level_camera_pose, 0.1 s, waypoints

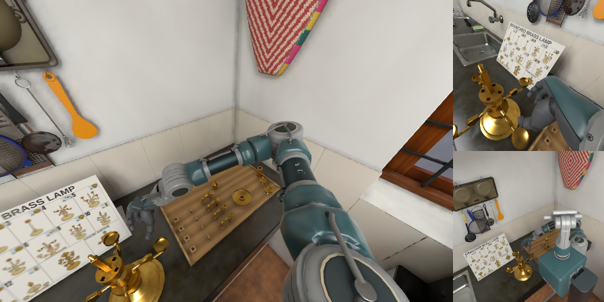R -265 476 213, -17 89 -43, -92 1 39, 31, tips 15 14 125, 14 78 125, 6 43 74, -10 40 66, -21 39 60. Base. Head -40 38. Camera 703, 0 62 79, 100 0 0
R434619303483589457408501539031t500500500i500500500m500500500r500500500l500500500 B500500500 E500500

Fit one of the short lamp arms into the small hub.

R442626316483593466412501547020t500509500i500494500m500500499 B499500500
